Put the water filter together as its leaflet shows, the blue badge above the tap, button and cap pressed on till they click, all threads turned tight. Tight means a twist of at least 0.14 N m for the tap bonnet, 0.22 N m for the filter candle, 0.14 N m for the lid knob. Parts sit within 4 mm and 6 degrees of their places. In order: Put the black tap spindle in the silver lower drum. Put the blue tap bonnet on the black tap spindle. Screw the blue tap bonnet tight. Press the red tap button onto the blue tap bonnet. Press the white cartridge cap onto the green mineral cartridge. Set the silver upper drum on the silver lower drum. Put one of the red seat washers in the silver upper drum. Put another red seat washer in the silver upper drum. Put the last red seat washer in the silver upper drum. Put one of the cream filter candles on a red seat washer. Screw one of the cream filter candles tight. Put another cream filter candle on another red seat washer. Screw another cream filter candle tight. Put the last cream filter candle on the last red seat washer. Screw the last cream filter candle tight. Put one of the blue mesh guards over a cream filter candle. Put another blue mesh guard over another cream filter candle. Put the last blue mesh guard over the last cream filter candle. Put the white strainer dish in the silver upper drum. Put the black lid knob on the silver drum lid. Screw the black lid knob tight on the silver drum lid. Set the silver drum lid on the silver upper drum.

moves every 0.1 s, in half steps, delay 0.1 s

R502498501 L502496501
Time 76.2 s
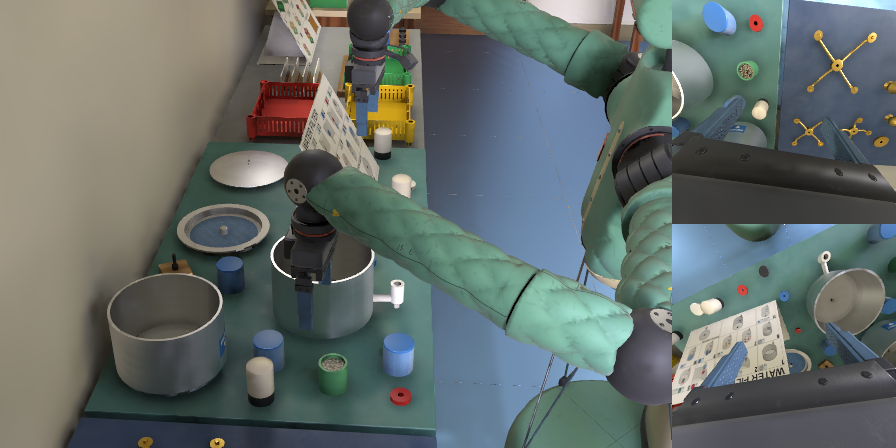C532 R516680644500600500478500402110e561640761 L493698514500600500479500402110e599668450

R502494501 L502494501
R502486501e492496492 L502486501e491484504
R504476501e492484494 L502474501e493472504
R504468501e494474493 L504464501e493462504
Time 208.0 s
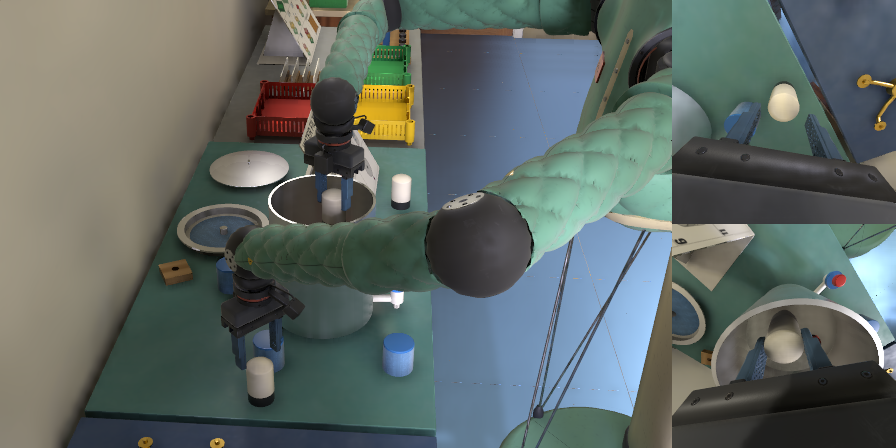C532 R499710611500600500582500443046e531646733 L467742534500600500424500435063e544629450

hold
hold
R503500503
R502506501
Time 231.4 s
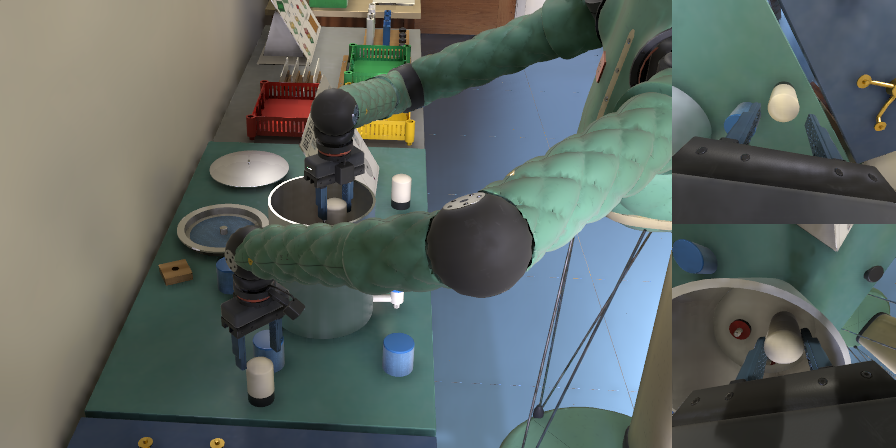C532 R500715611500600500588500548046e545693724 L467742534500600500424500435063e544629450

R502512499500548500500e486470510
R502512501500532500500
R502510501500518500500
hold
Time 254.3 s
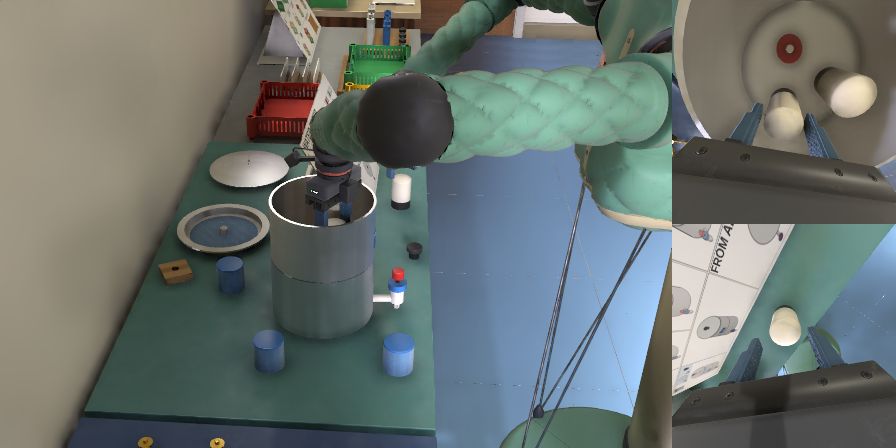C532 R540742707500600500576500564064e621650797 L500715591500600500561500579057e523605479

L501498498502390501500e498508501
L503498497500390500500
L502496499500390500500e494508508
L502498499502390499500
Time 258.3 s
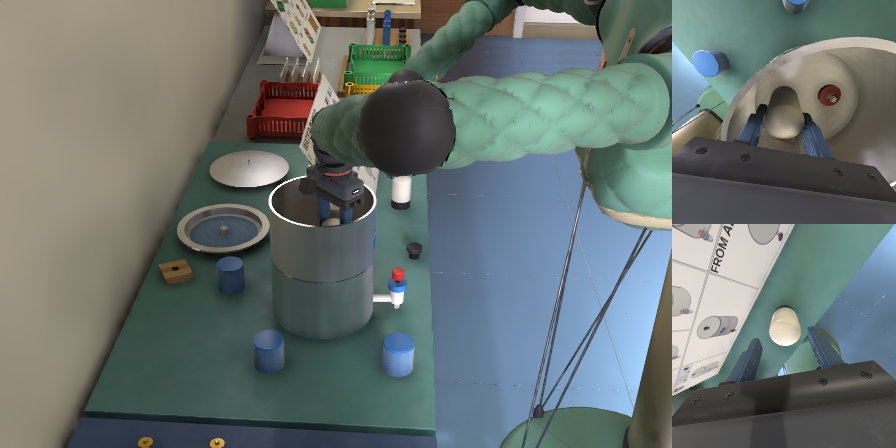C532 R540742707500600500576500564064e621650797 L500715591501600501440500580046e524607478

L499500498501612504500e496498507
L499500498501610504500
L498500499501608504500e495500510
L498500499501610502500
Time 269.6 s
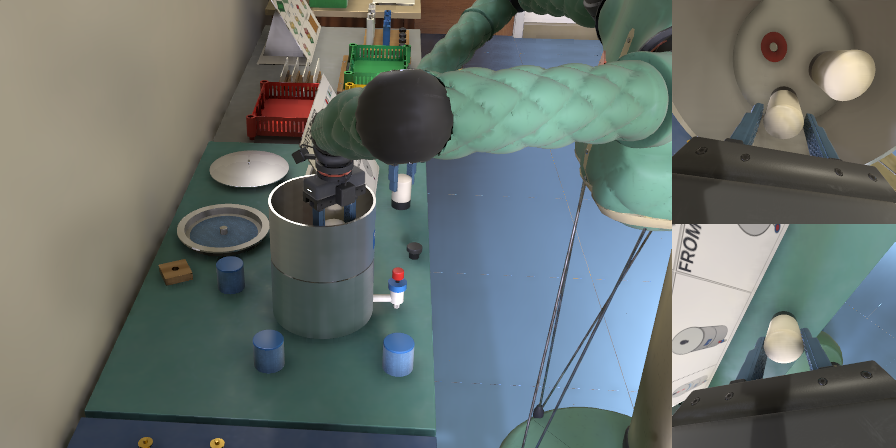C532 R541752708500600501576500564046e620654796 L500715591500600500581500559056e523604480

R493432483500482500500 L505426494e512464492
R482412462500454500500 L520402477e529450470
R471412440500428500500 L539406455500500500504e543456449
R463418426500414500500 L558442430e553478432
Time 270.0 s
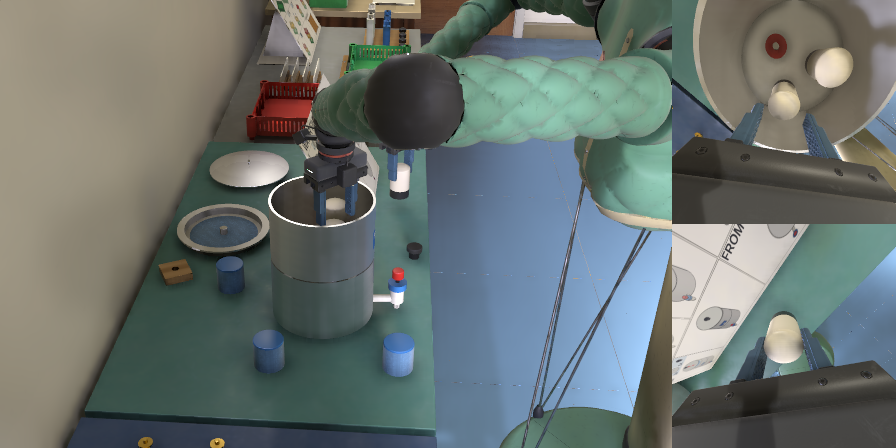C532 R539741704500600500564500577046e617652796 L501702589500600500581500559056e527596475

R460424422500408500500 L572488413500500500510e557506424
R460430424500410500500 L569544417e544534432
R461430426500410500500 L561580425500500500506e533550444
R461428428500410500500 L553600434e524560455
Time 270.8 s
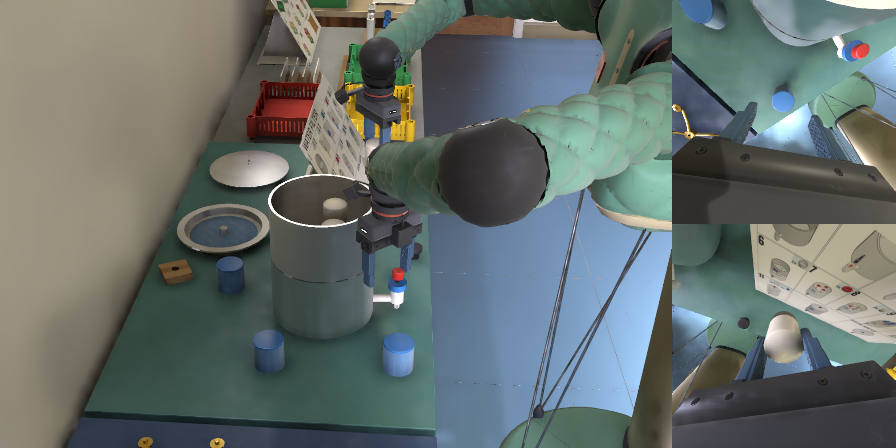C532 R522710673499600500440500580046e583652783 L525721560500600500581500559072e546608450

R463428426500410500500e409480442 L518606482
R459430427500410500500 L506588494e483568513
R462436430500412500500 L502560499
R463440427500412500500 L502530501
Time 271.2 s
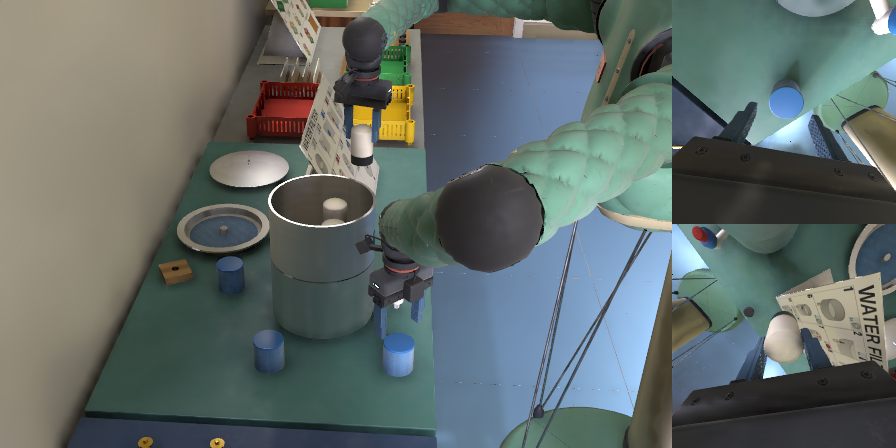C532 R513695657500600500403500525046e564647772 L529744555500600500581500559072e545622449

R465446427500410500500
R463454426500408500500e429478432 Le503522495
R463462427498412501500
R462470424498410501500
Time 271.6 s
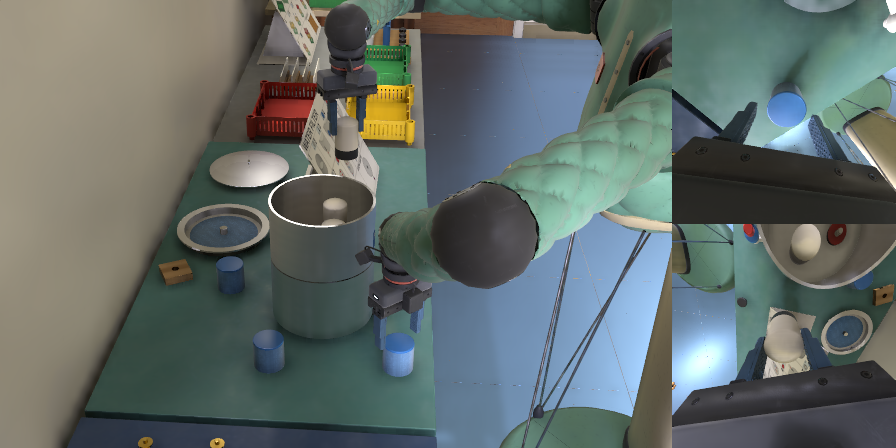C532 R506685643500600500405500467046e548642758 L529748555500600500581500559072e545626449

R462482428500412500500
R460492429500410500500
R460500429500410500500 L502498501
R460514429499408502500
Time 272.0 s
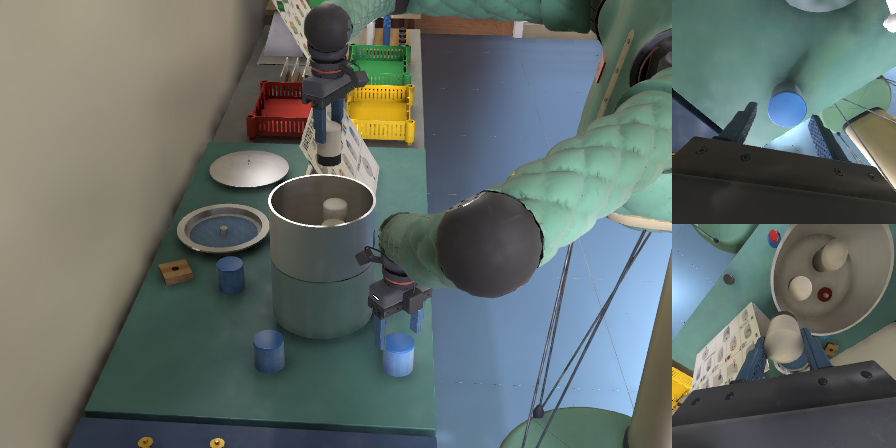C532 R495680624501600500453500412046e536639743 L529748555500600500581500559072e546627448

R461528432499410502500
R462542438501410502500
R464550444500412500500
R465556448498414501500
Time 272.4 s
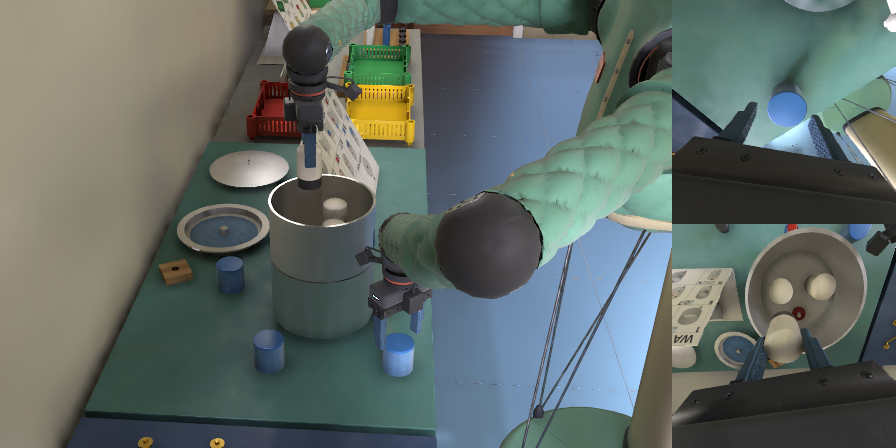C532 R486686609500600500519500402046e527641728 L529748555500600500581500559072e546627448

R470556457498422501500
R479546467499436502500
R487532479501456502500
R495514491501476502500
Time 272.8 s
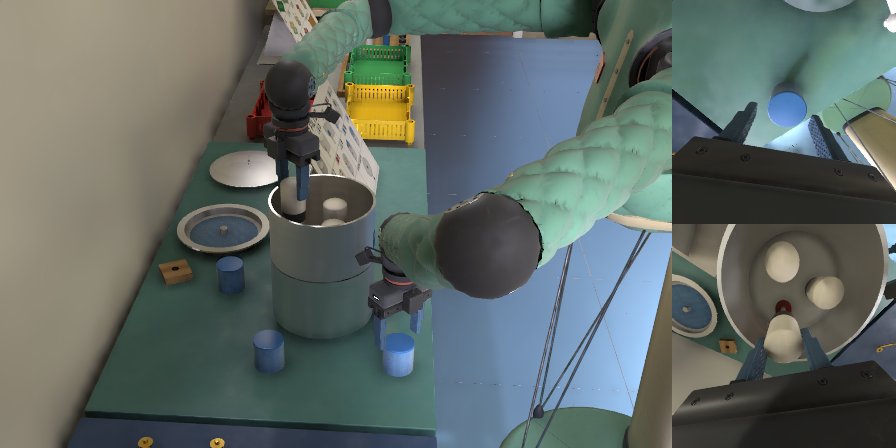C532 R479698599500600500569500428046e523645718 L529748555500600500581500559072e546627448

hold
hold
hold
hold
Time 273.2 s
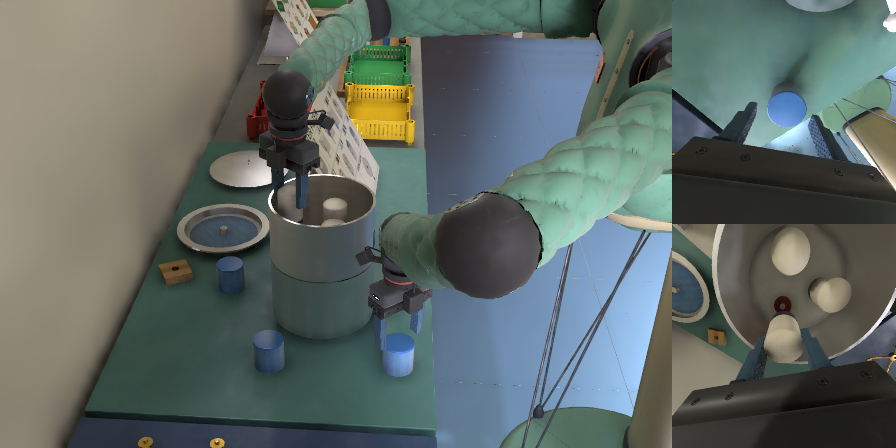C532 R479700598499600500577501436046e523645716 L529748555500600500581500559072e546627448

hold
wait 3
R504496505 L501496504
L502496506
hold
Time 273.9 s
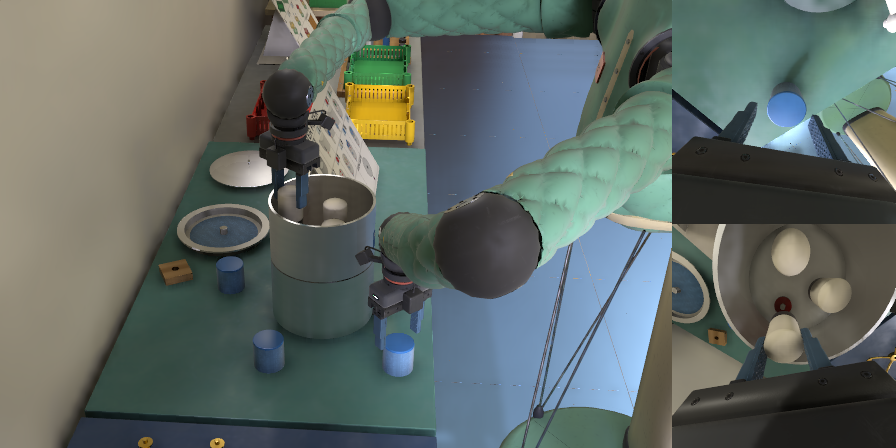C532 R479700598499600500577501436046e523645717 L529748555500600500581500559072e546627448

hold
hold
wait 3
R513518515499500498500
R525538526
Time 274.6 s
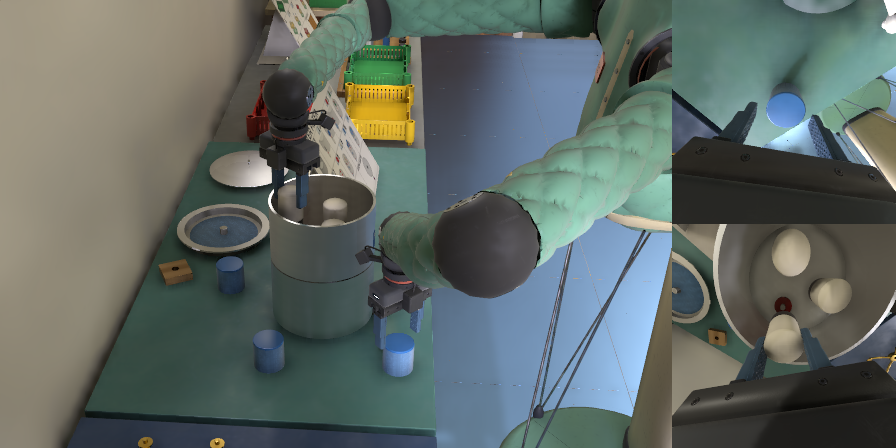C532 R479700598499600500577501436046e523645717 L529748555500600500581500559072e545627449

R521544521
R507530508
R502514501500498500500
hold
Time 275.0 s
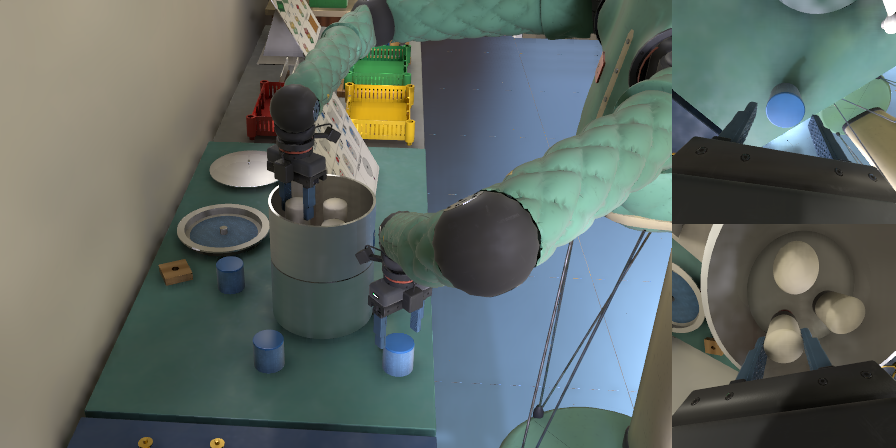C532 R482709602500600500577500436046e525650720 L529748555500600500581500559072e545627449

R502496501
hold
hold
R502500501
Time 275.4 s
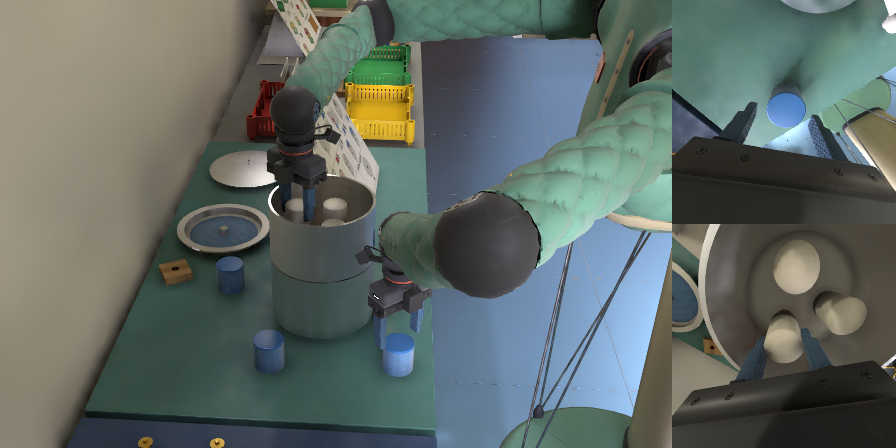C532 R482710601500600500577500436046e525650720 L529748555500600500581500559072e545627449

R502506501
R504508501500502500500
R502508501
R502508501
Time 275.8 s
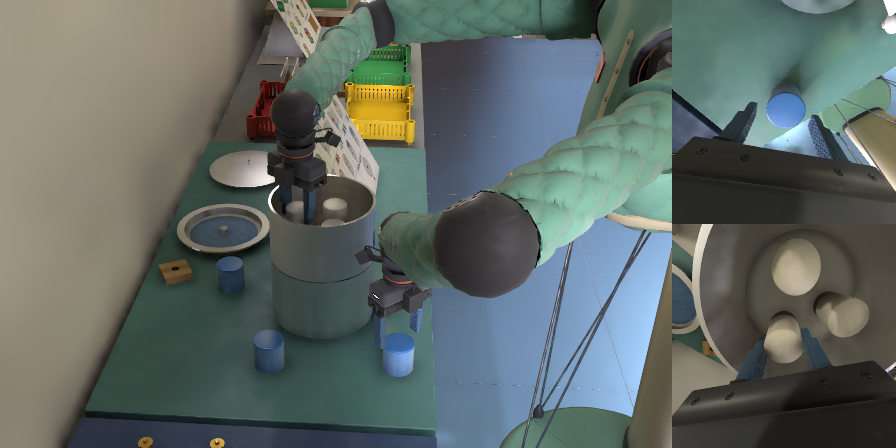C532 R482711601500600500577500436046e525651720 L529748555500600500581500559072e545627449

R502508501
R502508501
R502506501
R502502501
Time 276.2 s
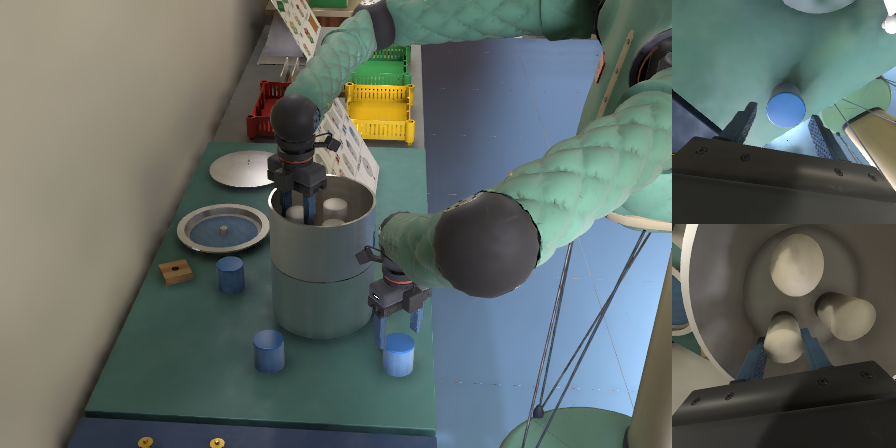C532 R482714601501600500577499436046e526652720 L529748555500600500581500559072e545627449

R502496501
hold
hold
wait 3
R502498501501544502500
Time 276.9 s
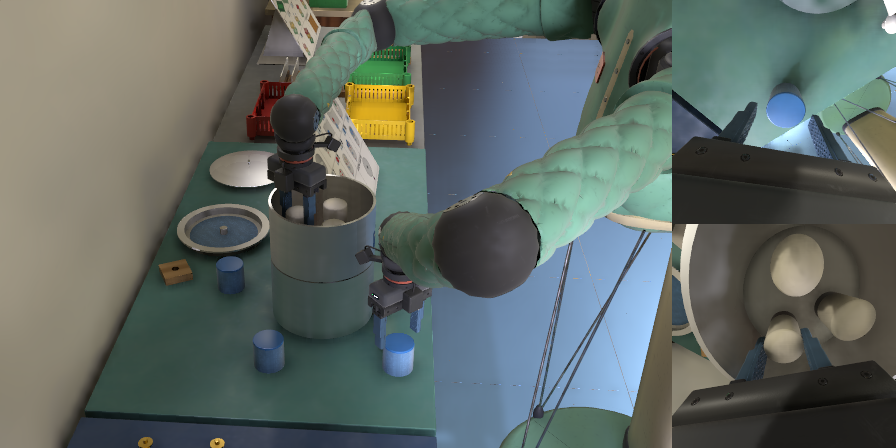C532 R482714601501600500577499436046e526652720 L529748555500600500581500559072e545627449

R502498501499588502500
R502498501499606502500
R502498501501608502500
R502498501501606502500
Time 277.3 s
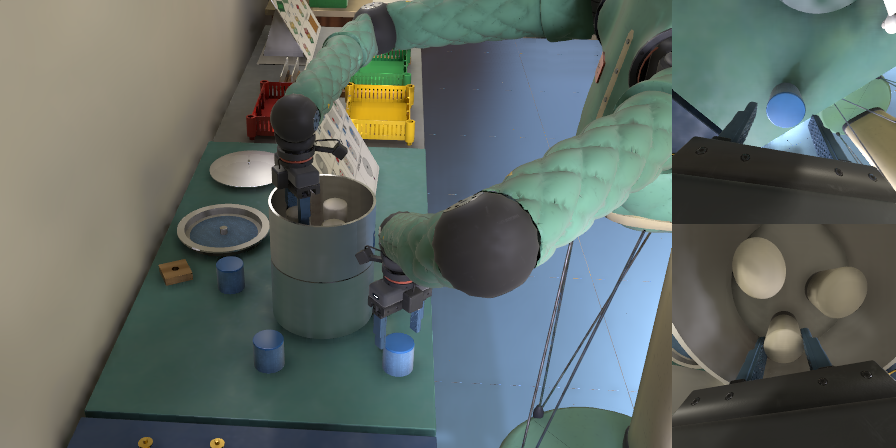C532 R482714601500600499535499406046e526655720 L529748555500600500581500559072e545627449

R502498501501606502500
R502498501501608502500
R504498501501610502500
R504498501501608502500e507538489
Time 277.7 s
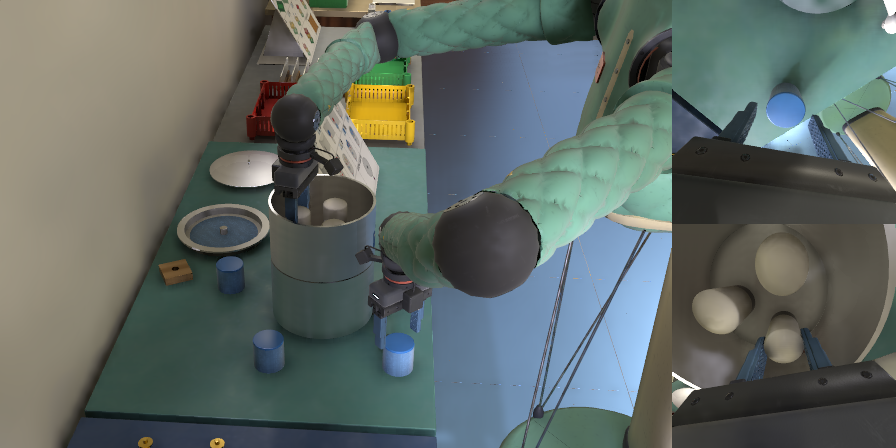C532 R482714601500600499457499410046e528660720 L529748555500600500581500559072e545627449

R504498501499606502500
R504498501499608502500
R504498501499608502500
R502498501499608502500
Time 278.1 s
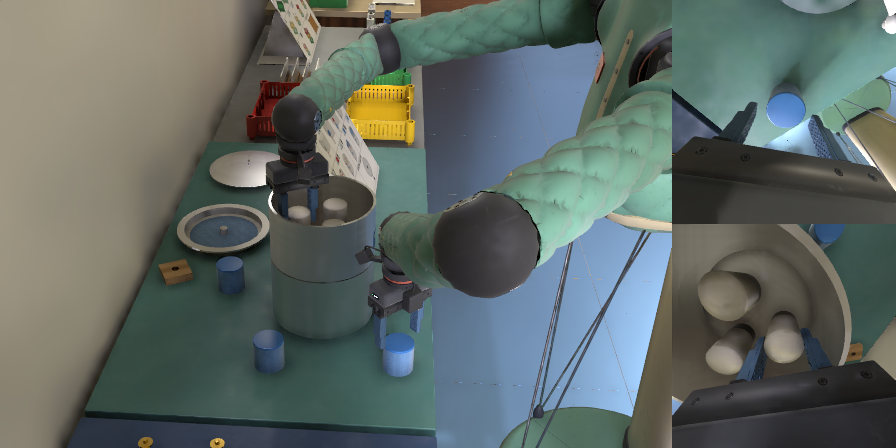C532 R482714601499600500405499467046e529667719 L529748555500600500581500559072e545627449

R502498499499608502500
R502498501499606502500
R502498499499608502500e513548479
R502498501499608502500
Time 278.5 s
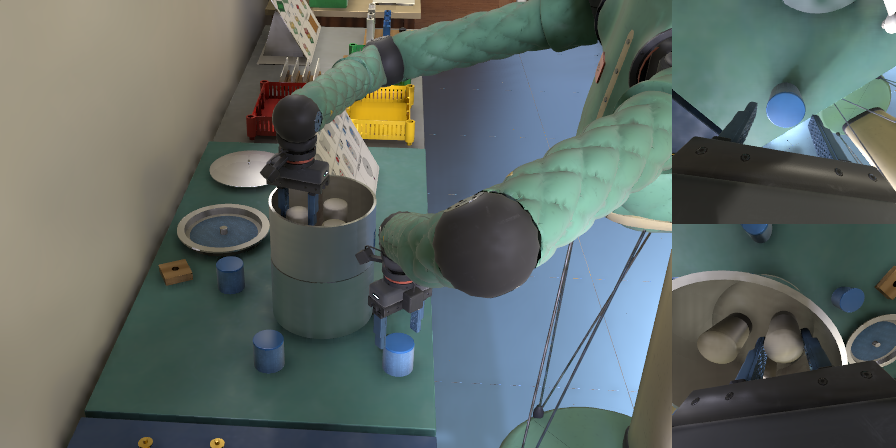C532 R482714601499600500411500545046e531674717 L529748555500600500581500559072e545627449

R502498501499606502500
R502498501501606502500
R502498499501608502500
R502498499501606502500
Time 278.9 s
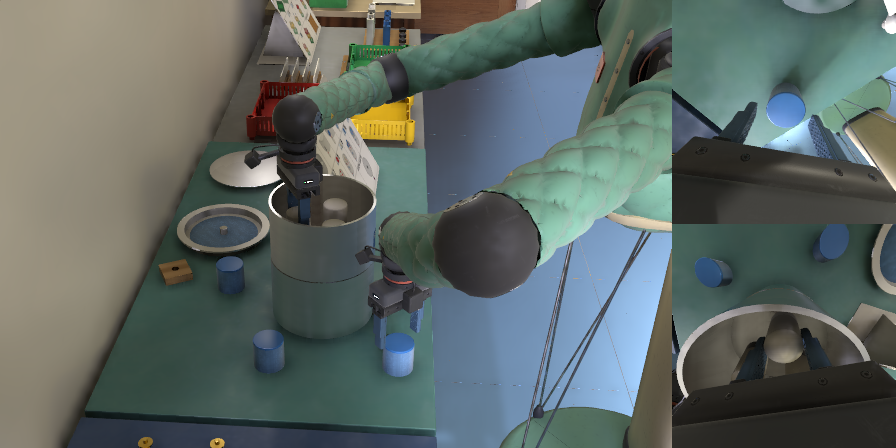C532 R482714601500600500471500596046e534683714 L529748555500600500581500559072e545627449

R501498502501604502500
R501498502501604502500e518550469
R501498502501606502500
R502498501501606502500
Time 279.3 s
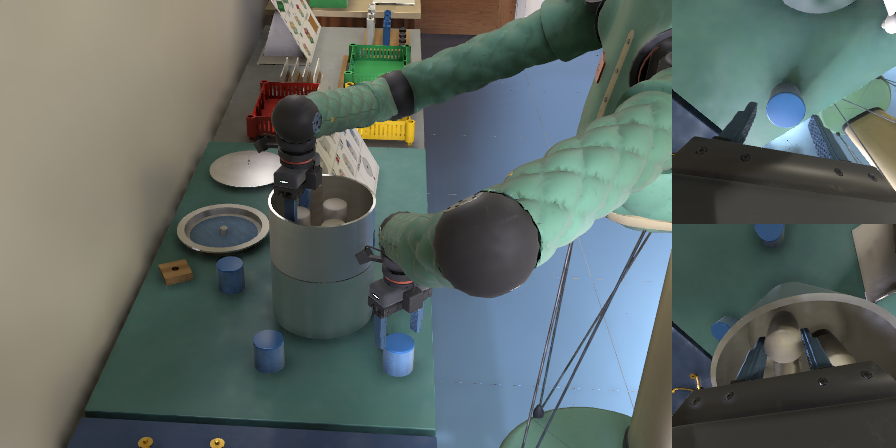C532 R482714601500600500548500588046e538693709 L529748555500600500581500559072e545627449

R502498501500606500500
R502498501498606501500
R502496501498598501500
R502496501498560501500
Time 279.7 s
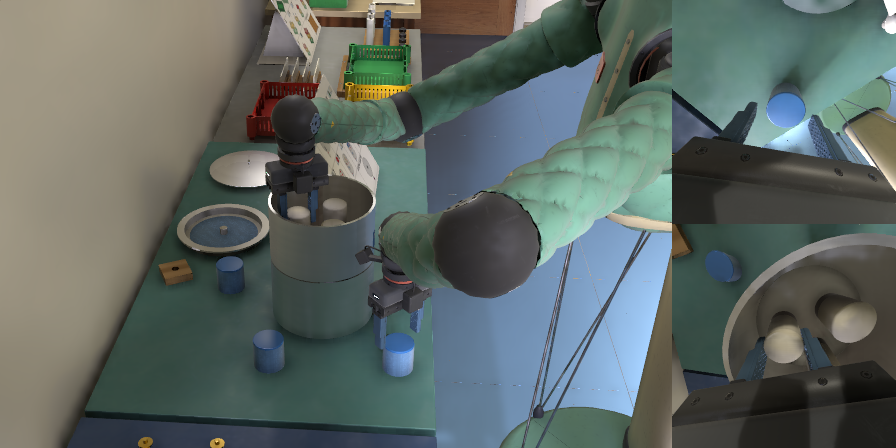C532 R482714601500600501596500527046e543703702 L529748555500600500581500559072e545627449

R502496501498522501500
hold
hold
R502496501498500501511
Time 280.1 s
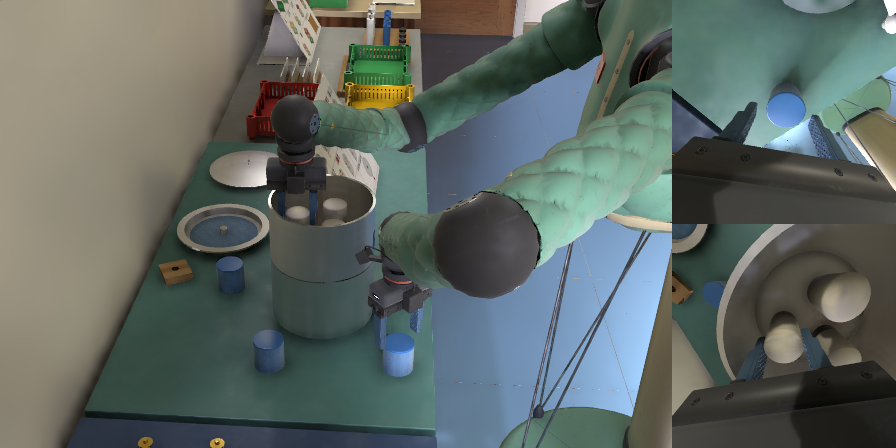C532 R482714601500600501600500500046e545707700 L529748555500600500581500559072e545627449

hold
hold
hold
R502498501500492500500
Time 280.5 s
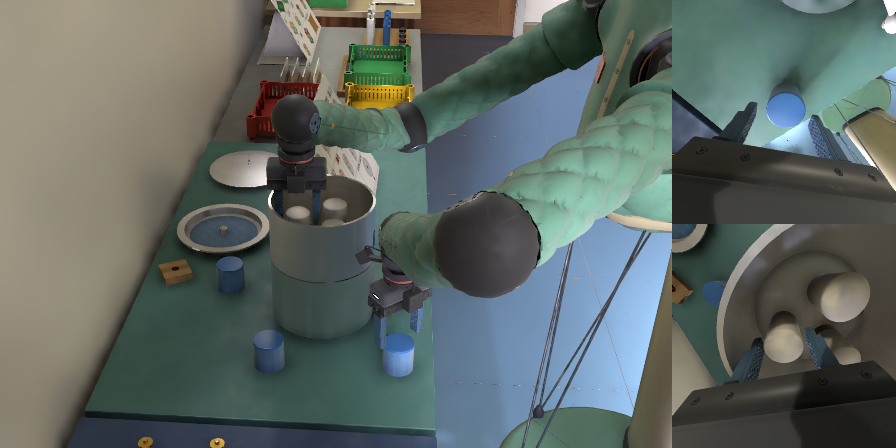C532 R482714601500600500600500500057e545707700 L529748555500600500581500559072e545627449

R502498501500456500500
R502498499500418500500
R501496502500398500500
R501496504500396500500
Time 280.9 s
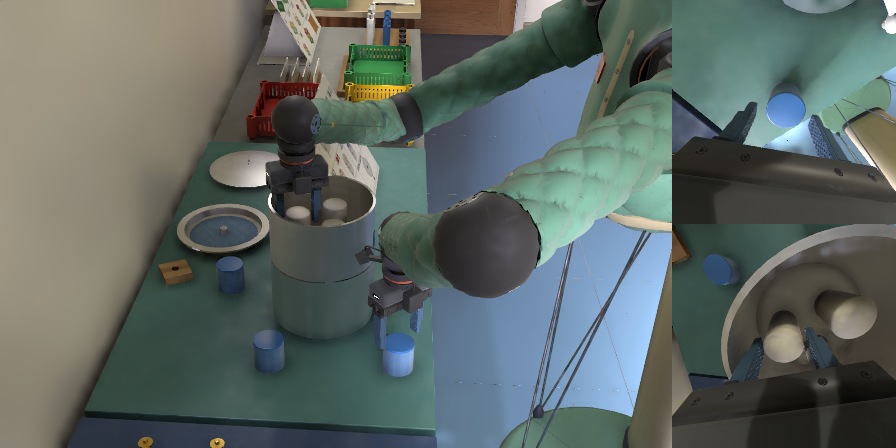C532 R482714601500600501595500531057e542702703 L529748555500600500581500559072e545627449

R502496501500394500500
R502496501500398500500
R502496501498398501500
R501496502498394501500e484462515
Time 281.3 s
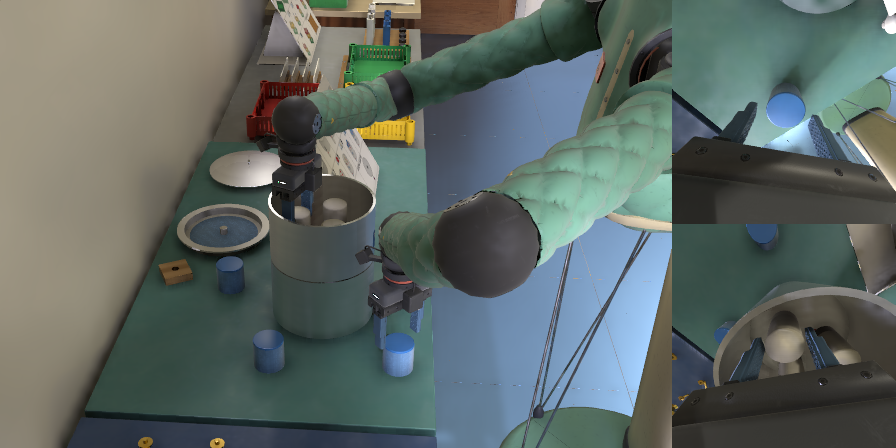C532 R482714601499600501537500593057e537691710 L529748555500600500581500559072e545627449

R502496501500396500500
R502496501500396500500
R501496502500396500500
R502496501500396500500
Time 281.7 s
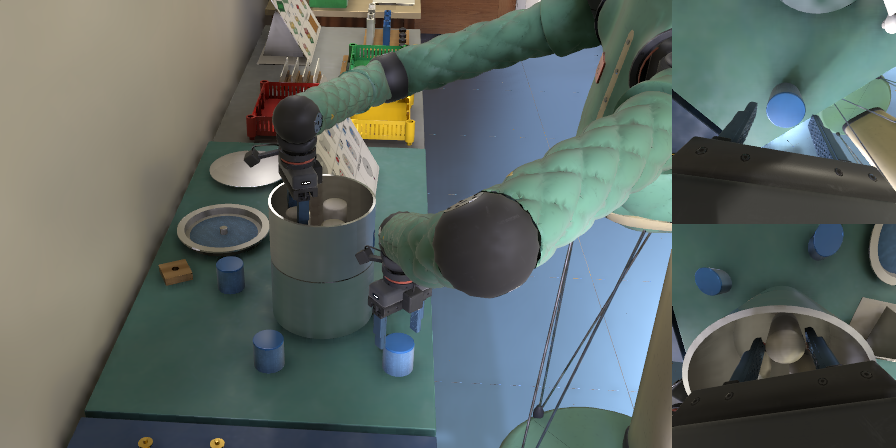C532 R482714601499600500460499591057e534682714 L529748555500600500581500559072e545627449

R502496501500398500500
R502496501500394500500
R502498501500396500500e490474501
R502496501500396500500
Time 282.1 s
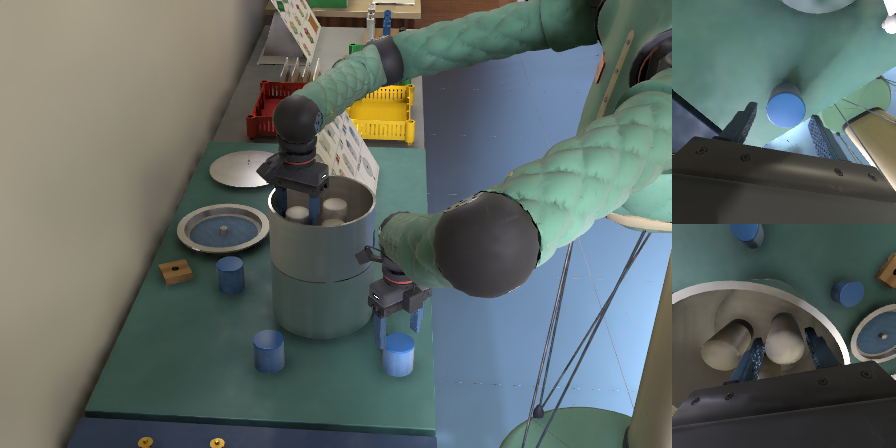C532 R482714601498600500411499545057e531673717 L529748555500600500581500559072e545627449

R502496501500396500500
R502496501500396500500
R502496501500396500500
R502496501502398499500
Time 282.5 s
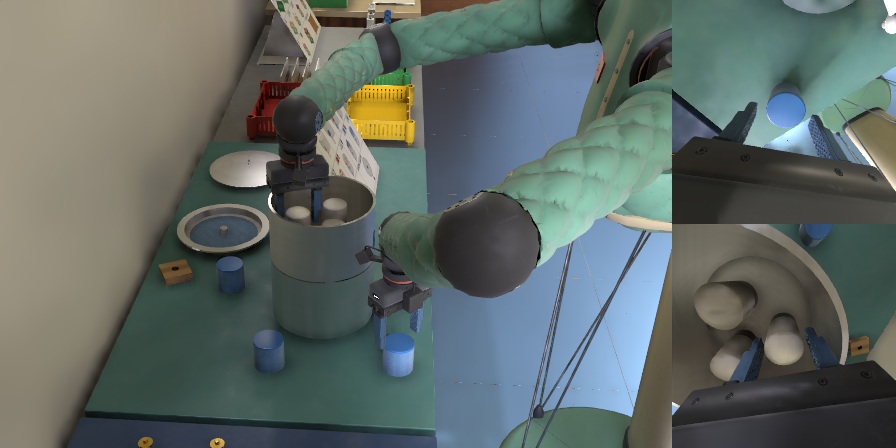C532 R482714601499600499405498469057e529666719 L529748555500600500581500559072e545627449

R502498501502396499500
R502496501500402500500
R502496501499438498500
hold
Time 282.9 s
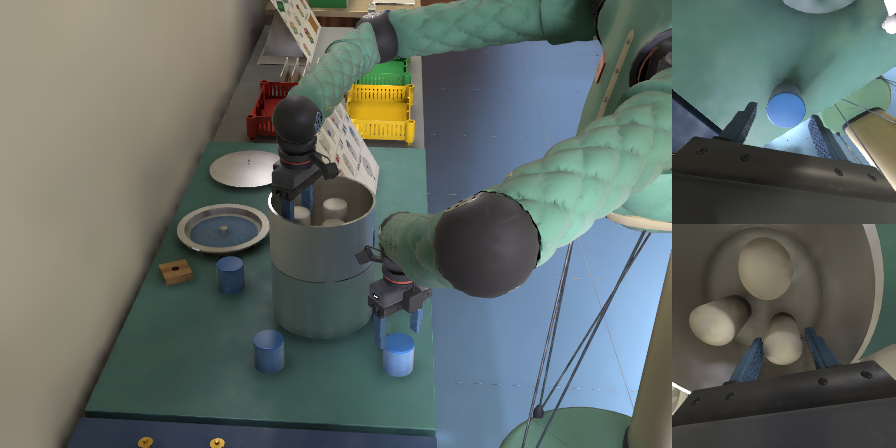C532 R482714601499600499457499410057e527660719 L529748555500600500581500559072e545627449

R502498501500496500500
R502498501500500500479
hold
hold
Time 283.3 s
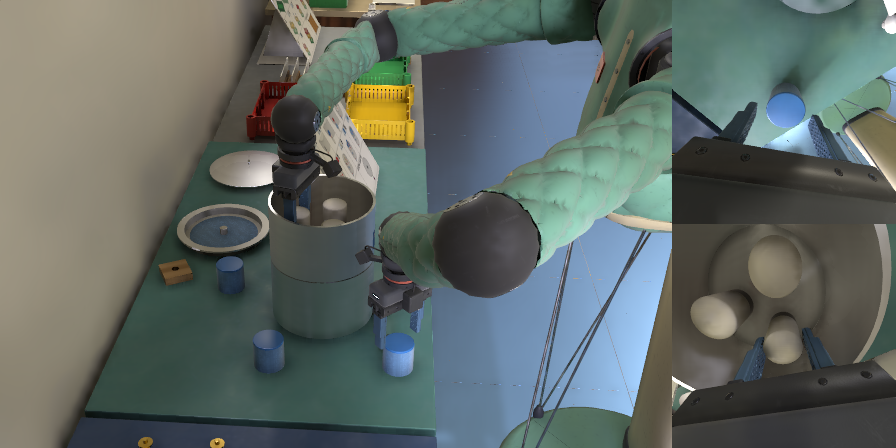C532 R482714601500600499461499408050e527659719 L529748555500600500581500559072e545627449

hold
R502498501498508501500
R502498501498546501500e504524493
R502500501498586501500
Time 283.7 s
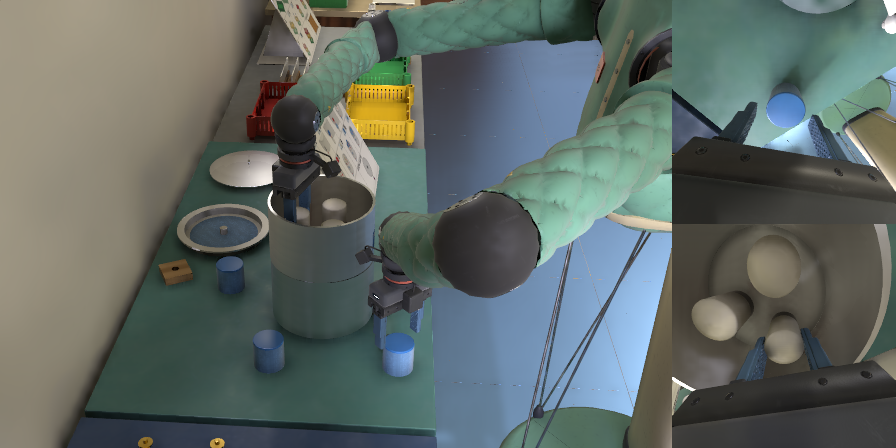C532 R482714601500600499459499409046e527659719 L529748555500600500581500559072e545627449

R502500501499606502500
R502500501499612502500
R502500501499610502500
R502500501499610502500
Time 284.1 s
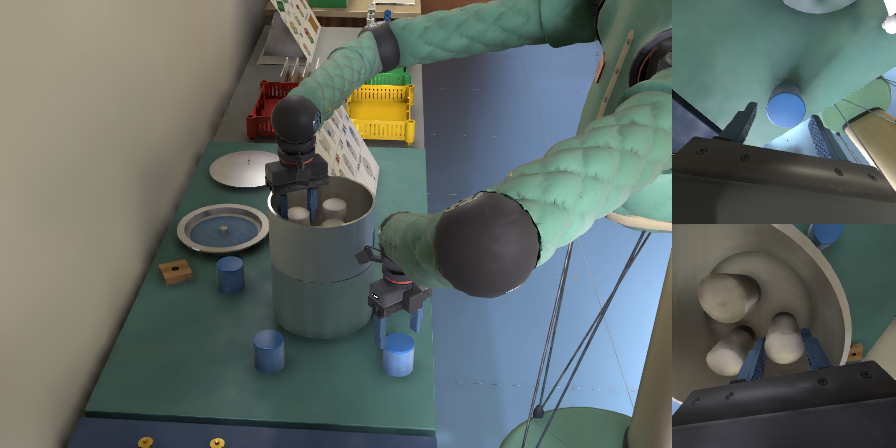C532 R482714601500600500409500459046e529665718 L529748555500600500581500559072e545627449

R502500501499614502500e511544486
R502500501499610502500
R502500501499610502500
R502500501499614502500
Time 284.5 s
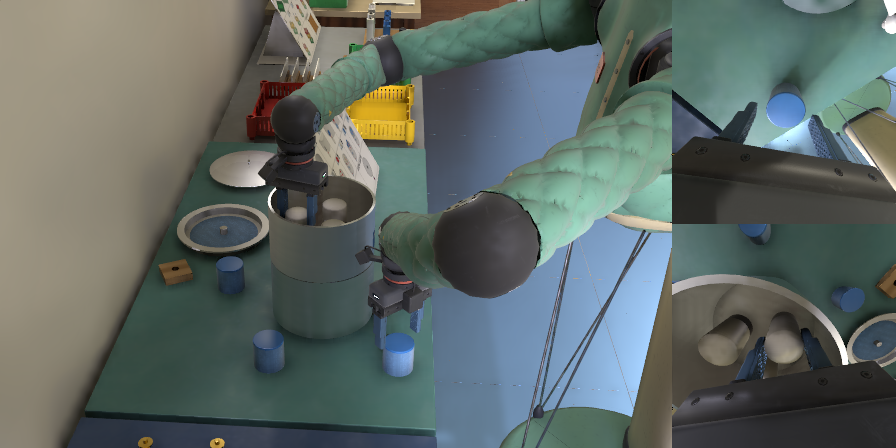C532 R482714601500600500412500547046e531673717 L529748555500600500581500559072e545627449

R502500501501612502500e513546479
R504500501501612502500
R504500501501612502500
R502500501501610502500
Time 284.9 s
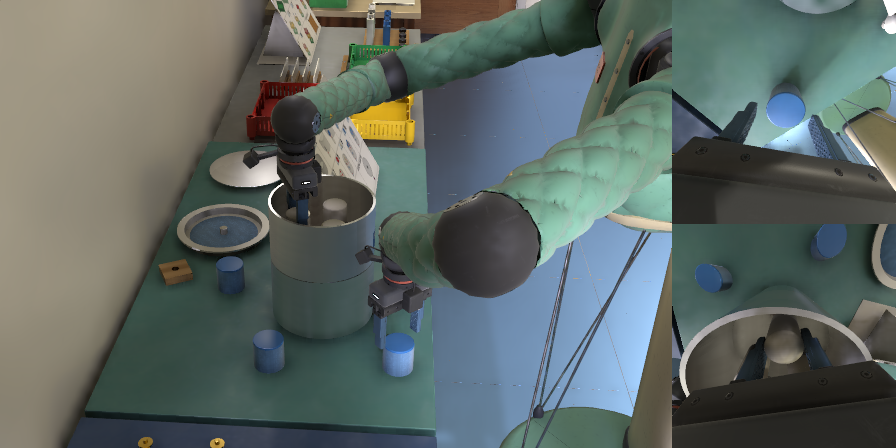C532 R482714601500600500475500597046e534681714 L529748555500600500581500559072e545627449

R502500501501612502500e517550472
R502500501501614502500
R504500499500610500500
R504500499500612500500
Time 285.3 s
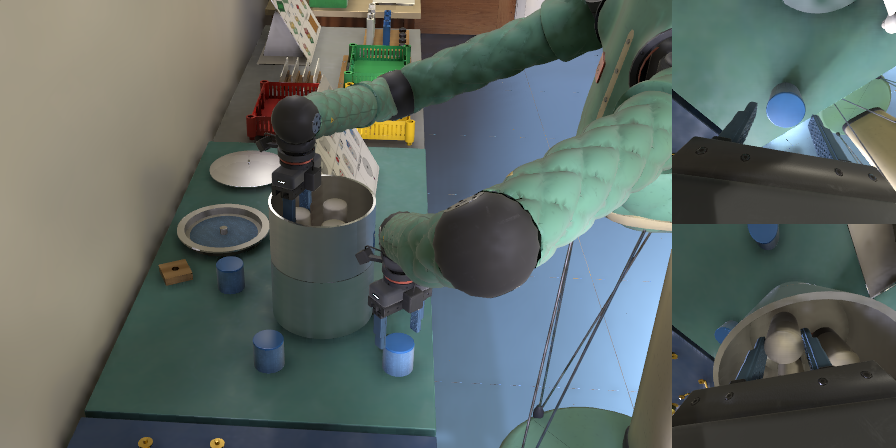C532 R482714601499600500554500584046e537691710 L529748555500600500581500559072e545627449

R504500499500612500500e523556460
R502500499498612501500
R502498501498612501500
R502498499498604501500e517538468
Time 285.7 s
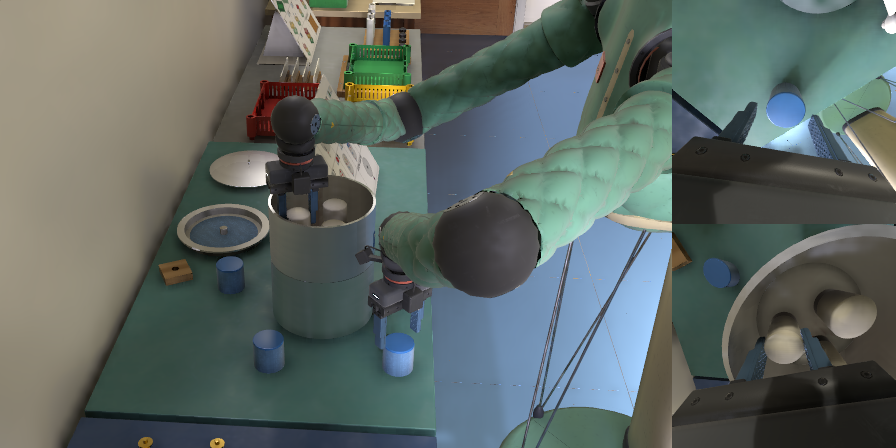C532 R482714601500600501596500527046e542702703 L529748555500600500581500559072e545627449

R502498499498566501500
R502498499498524501500
hold
hold
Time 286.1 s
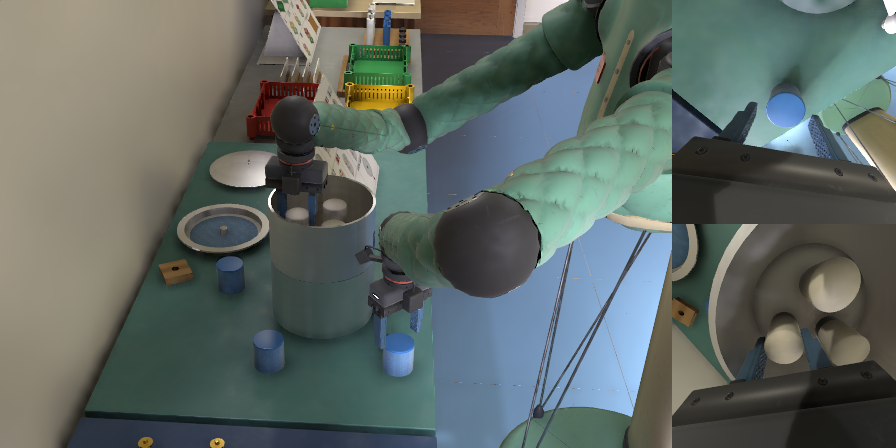C532 R482714601500600501597500478046e545707699 L529748555500600500581500559072e545627449

R502498501498500501511
hold
hold
hold
R502496501498494501500
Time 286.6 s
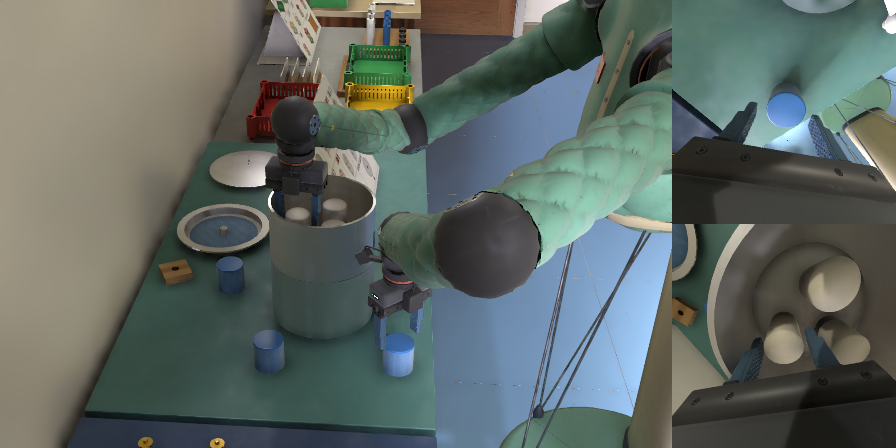C532 R482714601500600500597500478057e545708699 L529748555500600500581500559072e545627449

R502496501500454500500
R501496502501412502500
R501496502500392500500
R501496504500390500500
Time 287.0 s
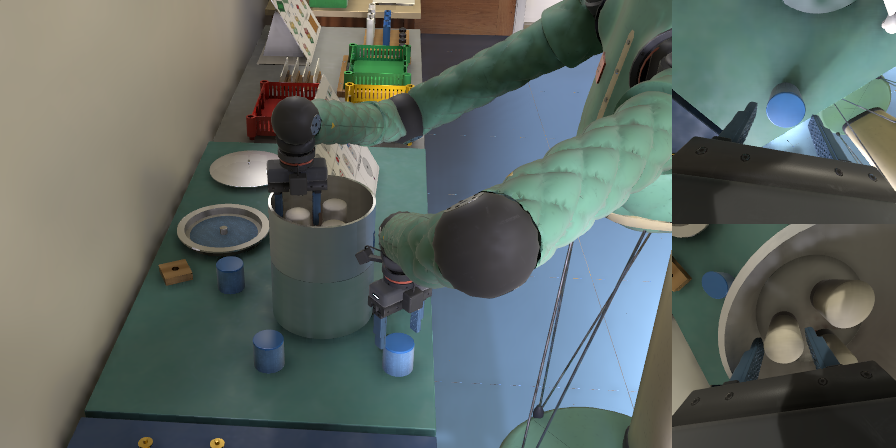C532 R482714601500600501599500510057e542703703 L529748555500600500581500559072e545627449

R502496501500390500500
R502496501500390500500
R502496501499388498500
R501496504500390500500
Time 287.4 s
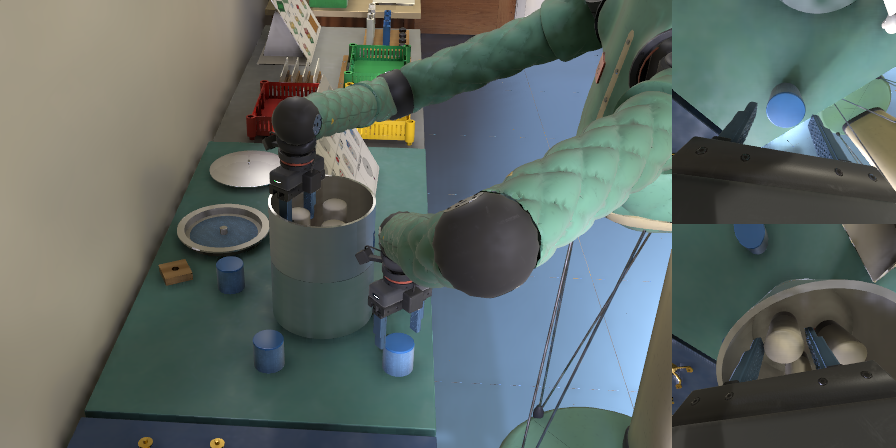C532 R482714601499600501551500586057e537691710 L529748555500600500581500559072e545627449

R501496502500390500500
R502496501500390500500e486464508
R502496501500392500500
R502496501499390498500
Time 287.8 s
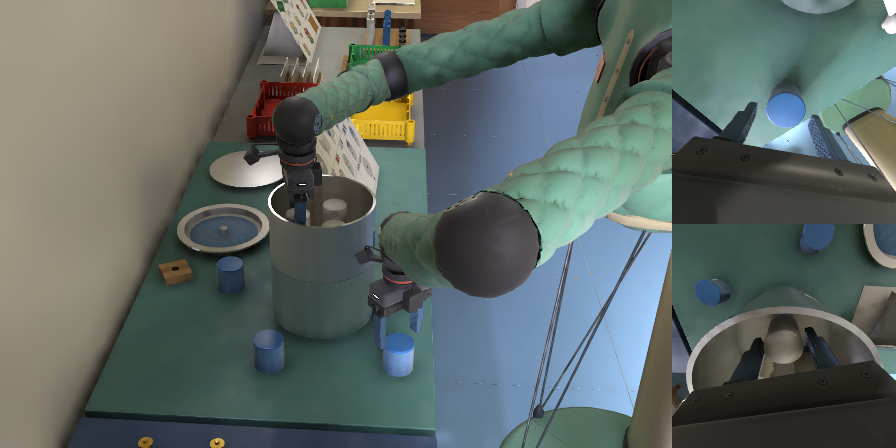C532 R482714601499600501472499596057e533681714 L529748555500600500581500559072e545627449

R502496501499390498500
R502496501500390500500
R502496501498388501500
R502498501500390500500
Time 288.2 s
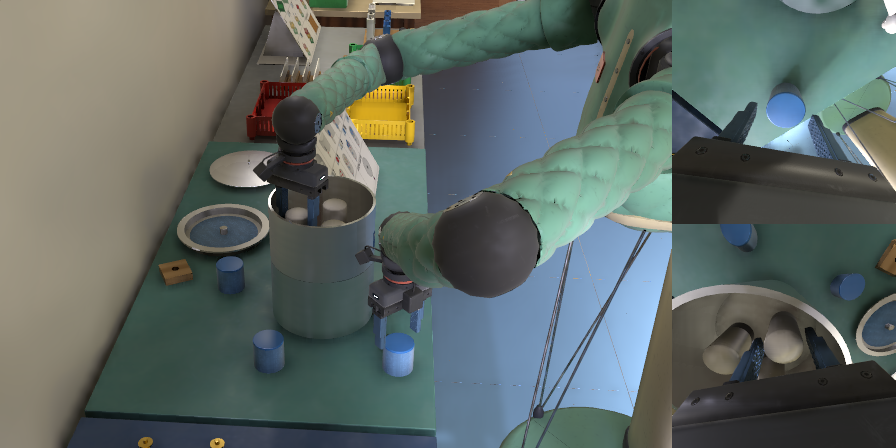C532 R482714601499600500416499554057e531672717 L529748555500600500581500559072e545627449

R503498503500392500500
R502496501500390500500
R501496502500392500500
R502496501500390500500e493482498
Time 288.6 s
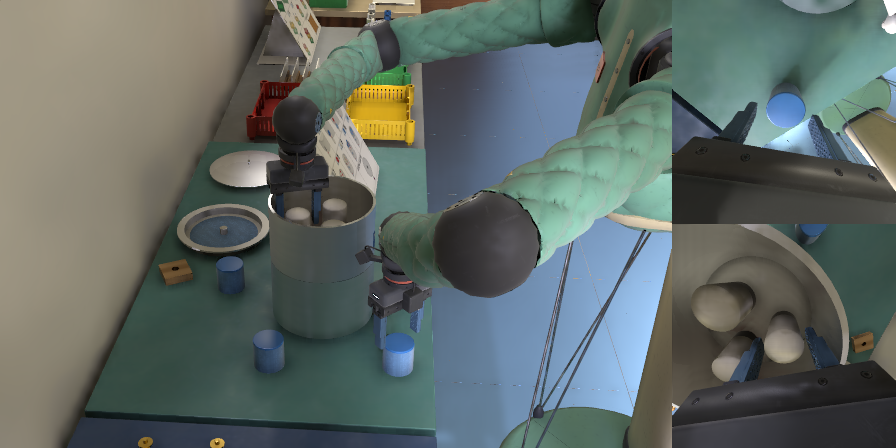C532 R482714601499600499406499465057e529664719 L529748555500600500581500559072e545627449

R502496501500390500500
R502498501500396500500
R502496501500436500500
hold
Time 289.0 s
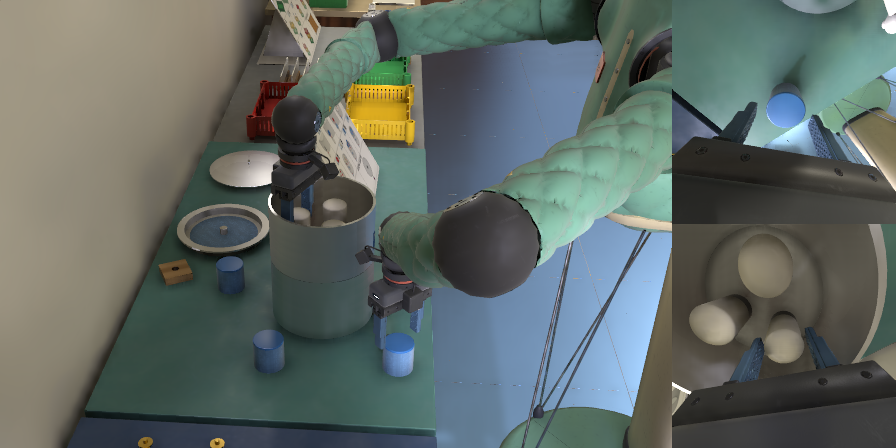C532 R482714601499600499451499413057e527659720 L529748555500600500581500559072e545627449

R502496501500496500500
R502496501500500500479
hold
R502498501
